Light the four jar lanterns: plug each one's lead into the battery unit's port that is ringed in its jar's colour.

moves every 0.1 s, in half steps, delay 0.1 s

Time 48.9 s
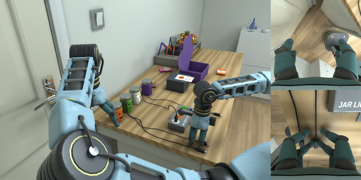C528 R560639401501600500548500588025t518478631i519519631m481511630r481489630e636578403 L466595373500600500598500522112t519566631i519434631m481434631r481566631e478560300

R503438501502498504500
R504416505503496507500
R503396512507488521500
R505390520509480533500
R505394526512474545500
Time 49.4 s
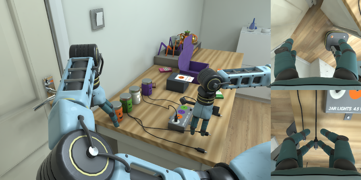C528 R560625402494600502545501589025t518478631i519519631m481511630r481489630e639574402 L466595373500600500598500522112t519566631i519434631m481434631r481566631e478560300

R507406530511470554500
R506420537513470558500
R506432541512472560500e595530501
R503446545511476563500e590544501
R502456548510478566500
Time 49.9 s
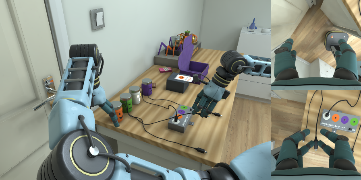C528 R560608409457590505525507597025t518478631i519519631m481511630r481489630e656575402 L466595373500600500598500522112t519566631i519434631m481434631r481566631e478560300

R500468553509480568500
R499480555509484568500
R495492557509488568500
R493504553509492568500
R491516552510496570500
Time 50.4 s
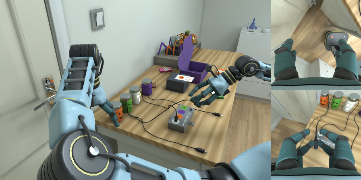C528 R558602420421561502509508599025t518478631i519519631m481511630r481489630e672589402 L466595373500600500598500522112t519566631i519434631m481434631r481566631e478560300

R487528550512500569500
R484540547514504570500
R481550541515506568500
R476560535514508560500
R474566529511510548500
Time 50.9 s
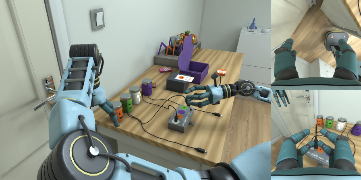C528 R554607429402518505505502600025t518478631i519519631m481511630r481489630e678611399 L466595373500600500598500522112t519566631i519434631m481434631r481566631e478560300

R476562520507508530500
R481552511503506516500
R486534504
R492520501
hold
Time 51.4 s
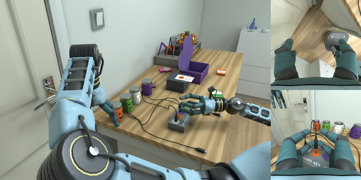C528 R550617433400500509509500600025t518478631i519519631m481511630r481489630e673630395 L466595373500600500598500522112t519566631i519434631m481434631r481566631e478560300

R499504498
hold
R501500497
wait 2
R501500497
R499504498501500502500
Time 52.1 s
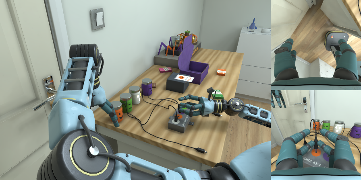C528 R549618433400500510510500600025t518478631i519519631m481511630r481489630e672631395 L466595373500600500598500522112t519566631i519434631m481434631r481566631e478560300

R499508498502500504500
R499510498
R500510500502500504500
R500512500502500504500
R499512498502500504500
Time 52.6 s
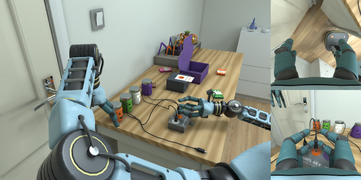C528 R549620433400498509509499600025t518478631i519519631m481511630r481489630e671634394 L466595373500600500598500522112t519566631i519434631m481434631r481566631e478560300

R499512498
R499512498
R502512499
R502512499
R502512499
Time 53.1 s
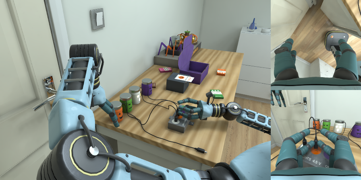C528 R548623433400497509509499600025t518478631i519519631m481511630r481489630e670637392 L466595373500600500598500522112t519566631i519434631m481434631r481566631e478560300

R502516499
R502518499
R501518497
R501518497
R502520499
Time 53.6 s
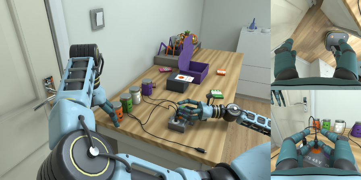C528 R548624433401496510510498600025t518478631i519519631m481511630r481490630e669639391 L466595373500600500598500522112t519566631i519434631m481434631r481566631e478560300

R500500500500500500500
R500500500499500498500
hold
hold
hold
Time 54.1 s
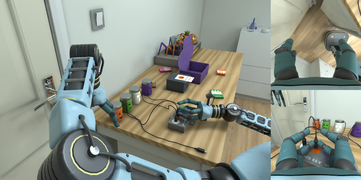C528 R548624433401496510510498600025t518478631i519519631m481511630r481489630e669638391 L466595373500600500598500522112t519566631i519434631m481434631r481566631e478560300

hold
R501502497
R501504497
R501508497
R501512497
R501516497
R501520497
R502524499
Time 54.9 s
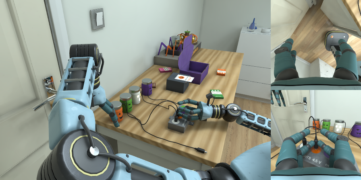C528 R548624433401496510510498599025t518478631i519519631m481511630r481490630e669639391 L466595373500600500598500522112t519566631i519434631m481434631r481566631e478560300

R502526499
R500530500
R499532498
R497522497
R497526497
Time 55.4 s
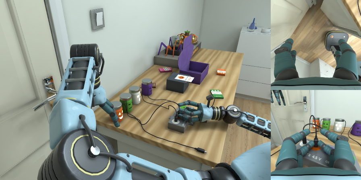C528 R549626433401496510510498599025t518478631i519519631m481511630r481490630e669641390 L467595373500600500598500522112t519566631i519434631m481434631r481566631e478560300

R497530499
R497534499
R497532499
R497534499
R497536499
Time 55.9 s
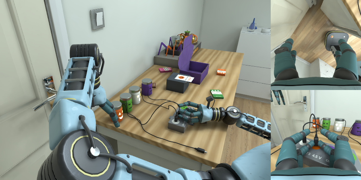C528 R549627433401495510510498599025t518478631i519519631m481511630r481490630e668642389 L467595372500600500598500522112t519566631i519434631m481434631r481566631e478560300

R498502501497500499500
hold
hold
hold
hold
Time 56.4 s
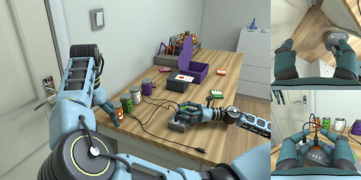C528 R549627433401496510510498599025t518478631i519519631m481511630r481489630e669641390 L467595373500600500598500522112t519566631i519434631m481434631r481566631e478560300

hold
R499502498499498498500t500501500m500465476r500534476
Rt500501500m500493497r500507497
R501500497t500498500i500502500m500502500r500498500
R503500497t500495500i500504500m500504500r500496500
R503498497t500491500i500508500m500511500r500489500
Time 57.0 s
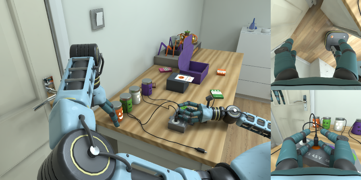C528 R549627433400497509510499600025t518478631i519520631m481513631r481488630e669640390 L466595373500600500598500522112t519566631i519434631m481434631r481566631e478560300

R505494498t500490500i500511500m500521500r500478500
R513486499t500494500m500523499r500476500
R522476499i500506500m500518499r500487500
R539462504498496496500m500508499r500497500
R557454509497492488500
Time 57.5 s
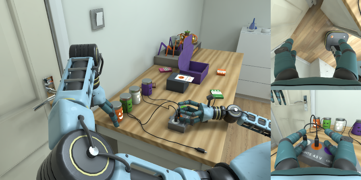C528 R550625433400497509509499600046t518468631i519530631m481534631r481466631e670639390 L466595373500600500598500522112t519566631i519434631m481434631r481566631e478560300

R563450513492482473500m500496501
R565456517491476456500m500495501
R563462522490474443500
R564470524491476436500
R565476528493482431500
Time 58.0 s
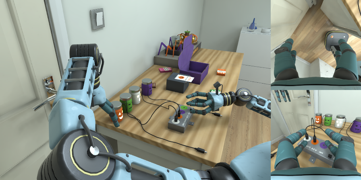C528 R561618435402518497498502600047t518468631i519532631m481533631r481467631e677625395 L466595373500600500598500522112t519566631i519434631m481434631r481566631e478560300

R565480528497488429500
R565486528498496428500
R563492528500502428500
R561498527500510428500
R557504525501518429500
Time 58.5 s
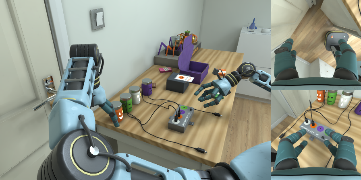C528 R574615441421560489493509599047t518468631i519532631m481532631r481467631e674607401 L466595373500600500598500522112t519566631i519434631m481434631r481566631e478560300

R552510523502524431500
R547514521501530434500e461434511
R540518521500536436500
R534522517498540437500
R529528515497542440500
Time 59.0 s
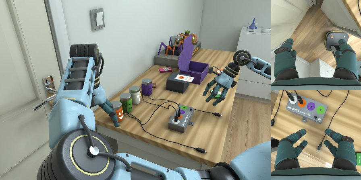C528 R585618446456590498513509599047t518468631i519532631m481532631r481467631e667593404 L466595373500600500598500522112t519566631i519434631m481434631r481566631e478560300

R524530513494544443500
R518532510494542452500
R514534507493538461500
R511534504496528471500
R508532503495520480500
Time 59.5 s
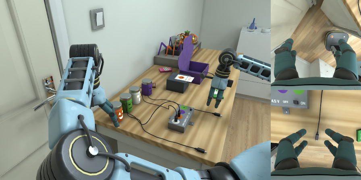C528 R590624449491600501543503590047t518468631i519532631m481532631r481467631e656587406 L466595373500600500598500522112t519566631i519434631m481434631r481566631e478560300

R504524500497512488500
R504518498
hold
R502504499
hold
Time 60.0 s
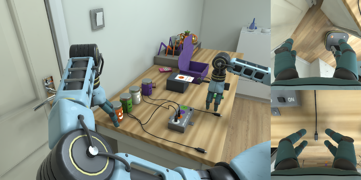C528 R591629450501600499551500586047t518468631i519532631m481532631r481467631e652588406 L466595373500600500598500522112t519566631i519434631m481434631r481566631e478560300

hold
hold
R504512498501500502500t500505500i500495500m500495500r500505500
R504524498
R504536498t500505500i500495500m500495500r500505500
R504540498501500502500t500505500i500495500m500495500r500505500
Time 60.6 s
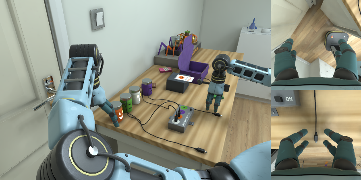C528 R592631450500600500552500586040t518472631i519528631m481529631r481471631e653589406 L466595373500600500598500522112t519566631i519434631m481434631r481566631e478560300

R504536498t500505500i500495500m500495500r500505500
R504530498t500505500i500495500m500495500r500505500
R502522499t500505500i500495500m500495500r500505500
R502516499t500505500i500495500m500495500r500505500
R502510499t500505500i500495500m500495500r500505500
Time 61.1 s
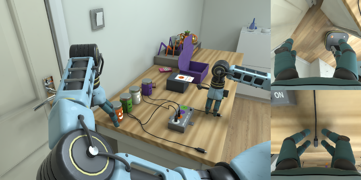C528 R592638450500600500552500586026t518479631i519522631m481522631r481477631e654592406 L466595373500600500598500522112t519566631i519434631m481434631r481566631e478560300

R502506499t500505500i500495500m500495500r500505500
Rt500505500i500495500m500495500r500504500
R502502499t500505500i500495500m500495500r500504500
Rt500505500i500495500m500495500r500504500
Rt500505500i500495500m500495500r500504500
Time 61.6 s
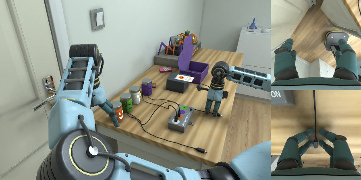C528 R592639450500600500552500586011t518487631i519515631m481515631r481484631e654593407 L466595373500600500598500522112t519566631i519434631m481434631r481566631e478560300

Rt500505500i500495500m500495500r500504500
Rt500505500i500495500m500497500r500505500
Rt500505500i500495500m500500499r500499500
Rt500506500i500495500m500500499r500499500
Rt500506500i500494500
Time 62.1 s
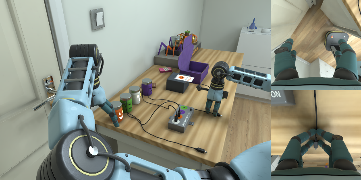C528 R592639450500600500552500586000t518494632i519508631m481513632r481486632e654593407 L466595373500600500598500522112t519566631i519434631m481434631r481566631e478560300

Rt500506499i500493499
Ri500492499
Rt500511494i500484492m500487495r500514495
Rt500526483i500464474m500466479r500535479
Rt500536470i500452451m500454459r500548459
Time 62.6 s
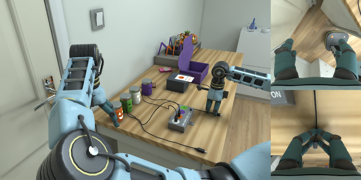C528 R592639450500600500552500586000t518496632i519507633m481511631r481487631e654593407 L466595373500600500598500522112t519566631i519434631m481434631r481566631e478560300

Rt500538466i500451444m500452452r500549452
Rt500537467
Rt500536468
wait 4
Rt500512490i500472479
Rt500482500i500510498
hold
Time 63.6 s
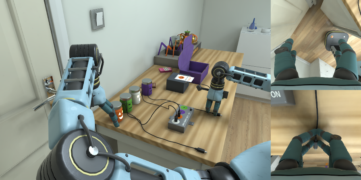C528 R592639450500600500552500586000t518496630i519506631m481510630r481488631e654593407 L466595373500600500598500522112t519566631i519434631m481434631r481566631e478560300

Ri500513500
Rt500494501i500510501
hold
hold
hold
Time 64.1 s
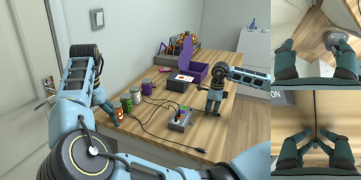C528 R592639450500600500552500586022t518480631i519519631m481510630r481488631e654593407 L466595373500600500598500522112t519566631i519434631m481434631r481566631e478560300

hold
R501484497
R501466497501500502500
R496440495504500509500
R490422493507498516500
R483414492511494534500
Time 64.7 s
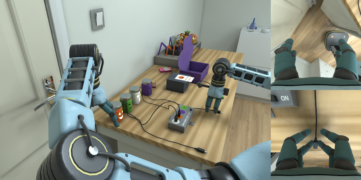C528 R591634450497600501552501586022t518480631i519519631m481510630r481488631e655591406 L466595373500600500598500522112t519566631i519434631m481434631r481566631e478560300

R475418489515490548500
R470426487520488559500
R463436486522486563500
R458446486521486565500
R453456484522486567500
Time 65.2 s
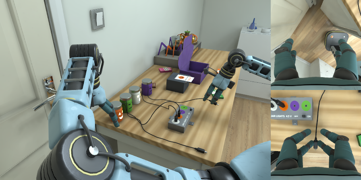C528 R584618448464592511544506590022t518480631i519519631m481510630r481488631e665590404 L466595373500600500598500522112t519566631i519434631m481434631r481566631e478560300

R450468485522486567500
R447476484523484566500
R444484483523484566500e541556484
R444492483523482566500
R445500485522482569500
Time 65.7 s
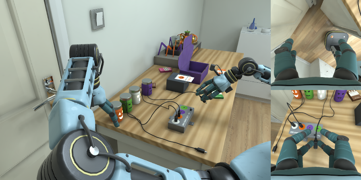C528 R572612445426565518530509595022t518480631i519519631m481510630r481488631e676600401 L466595373500600500598500522112t519566631i519434631m481434631r481566631e478560300

R446504487522482569500
R449514488522482567500
R451520489522484567500
R457524493518486560500
R463528497517488552500
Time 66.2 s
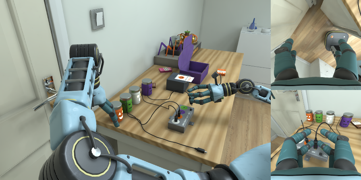C528 R561613443403523512514504599022t518480631i519519631m481510630r481488631e678616398 L466595373500600500598500522112t519566631i519434631m481434631r481566631e478561300

R471530500513492538500
R475530498508496527500
R483524497
R490516498
R495508498
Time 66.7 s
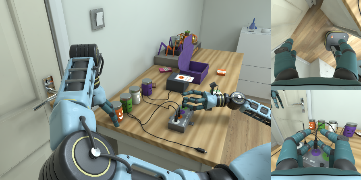C528 R555618442400501509509500600022t518480631i519519631m481510630r481488631e671634394 L466595373500600500598500522112t519566631i519434631m481434631r481566631e478561300

hold
hold
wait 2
R502502499
R502506499503498501500
R500510500503498503500
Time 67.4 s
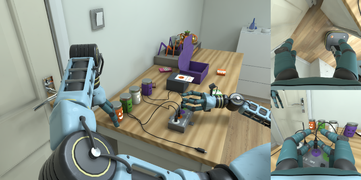C528 R554618442400500509509500600022t518480631i519519631m481510630r481488631e670635394 L466595373500600500598500522112t519566631i519434631m481434631r481566631e478561300

R500512500504500505500
R500512500
R502512499
R502514499
R501514497
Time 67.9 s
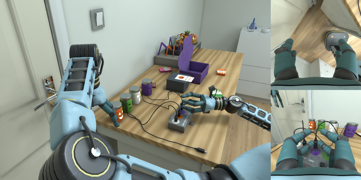C528 R554621443400498509509498600022t518480631i519519631m481510630r481488631e669638393 L466595373500600500598500522112t519566631i519434631m481434631r481566631e478561300

R501512497
R502514499
R502516499
R502516499
R500516500
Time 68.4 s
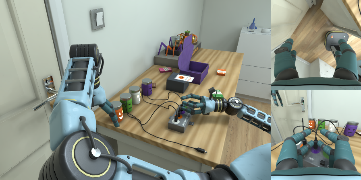C528 R554623443400498509509498600022t518480631i519519631m481510630r481489631e668640392 L466595373500600500598500522112t519566631i519434631m481434631r481566631e478561300

R500518500
R500520500
R500522500
R500524500
R499520498
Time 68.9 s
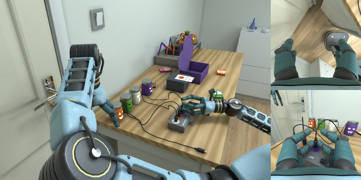C528 R554624443400497509509498600022t518480631i519519631m481510630r481489631e668641391 L467595373500600500598500522112t519566631i519434631m481434631r481566631e478560300

R499524498
R500526500
R501500502500500500500
R500500500499500498500
hold
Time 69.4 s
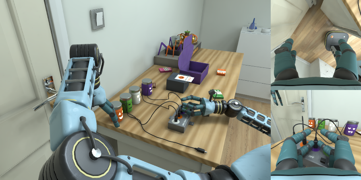C528 R554625442400496509509497600022t518480631i519519631m481510630r481489631e667641391 L467595373500600500598500522112t519566631i519434631m481434631r481566631e478560300

hold
R500502500
hold
Rm500456461r500544461
R502502499499498498500m500478488r500523488
Rt500499500i500501500m500501500r500499500
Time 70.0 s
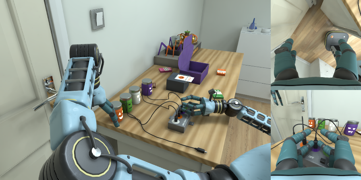C528 R554624443400497509509498600022t518480631i519519631m481510630r481488631e668641391 L466595373500600500598500522112t519566631i519434631m481434631r481566631e478561300

R504502498t500497500i500503500m500503500r500497500
R508502499t500495500i500505500m500505500r500496500
R518496496t500486500i500514500m500520500r500481499
R532490492t500490500i500510500m500521500r500480499
R545482478496498491500m500515500r500486500
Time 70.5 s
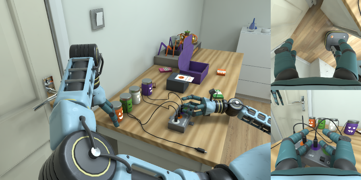C528 R556624443400498508508498600039t518472631i519527631m481521631r481477631e669640391 L466595373500600500598500522112t519566631i519434631m481434631r481566631e478561300

R553476463493494479500i500503500
R549470449492488462500
R538470439490486448500
R523472430488486435500
R513476422488490429500
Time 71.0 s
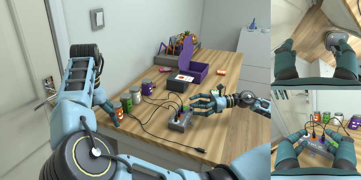C528 R564621435401515503503501600047t518468631i519532631m481532631r481468631e680629392 L466595373500600500598500522112t519566631i519434631m481434631r481566631e478561300

R503478415489496428500
R495482412491502427500
R487486409493506426500
R481490410493512426500
R478496411494516428500
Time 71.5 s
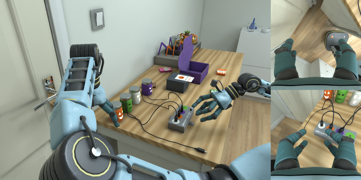C528 R564618416423564497503508600047t518468631i519532631m481532631r481468631e678608399 L466595373500600500598500522112t519566631i519434631m481434631r481566631e478561300

R474500413495520430500
R474506418496524432500
R474512424496530432500e368410509
R474518433492534433500e365420497
R475524441491536436500
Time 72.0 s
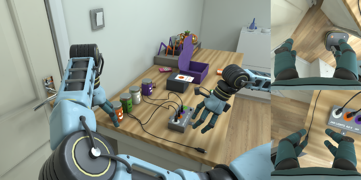C528 R559619400461592503523507597047t518468631i519532631m481532631r481468631e656590406 L466595373500600500598500522112t519566631i519434631m481434631r481566631e478561300

R480528452490534443500
R485532463491532451500
R490532474492524464500
R494532481494518476500
R497528488496510486500
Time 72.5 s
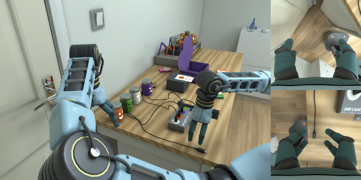C528 R556625392497600501545501589047t518468631i519532631m481532631r481468631e634581403 L466595373500600500598500522112t519566631i519434631m481434631r481566631e478560300

R499520494
R501512497
hold
hold
hold
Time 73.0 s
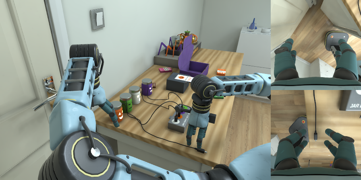C528 R555629391501600499548500588047t518468631i519532631m481532631r481468631e630582402 L466595373500600500598500522112t519566631i519434631m481434631r481566631e478560300

hold
R502512499501502502500t500505500i500495500m500495500r500505500
R499524498
R499536498t500505500r500505500
R499538498501500502500t500505500i500495500m500495500r500505500
R500536500t500505500i500495500m500495500r500505500
